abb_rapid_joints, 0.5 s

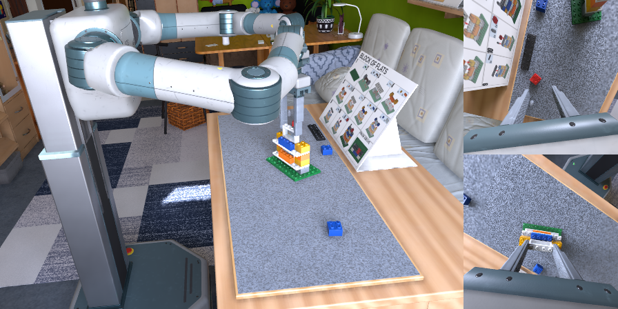R joints 83 33 -80 106 -95 98 48, 585 -147 147, 1 -2 -100, -41 91 -3, 63. L joints 83 33 -82 92 -96 94 -7, 655 173 128, 0 0 -100, -91 -40 0, 59. Torso joints 712. Base. Camera 360 -1202 630, 4 88 -47, 100 -8 -6
T_ROB_R: MoveAbsJ [83.0,33.5,-80.0,106.3,-95.2,98.5,47.9], vmax, fine, tool0;
T_ROB_R: g_MoveTo 62.6;
T_ROB_L: MoveAbsJ [83.2,32.6,-81.9,91.9,-95.9,94.3,-7.5], vmax, fine, tool0;
T_ROB_L: g_MoveTo 58.6;
Set_torso [711.7];
Set_base [0.0,0.0,0.0];

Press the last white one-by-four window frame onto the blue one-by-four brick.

T_ROB_R: MoveAbsJ [81.6,34.5,-79.7,106.4,-95.4,97.0,47.0], vmax, fine, tool0;
T_ROB_R: g_MoveTo 52.3;
Set_base [-0.1,0.1,0.0];
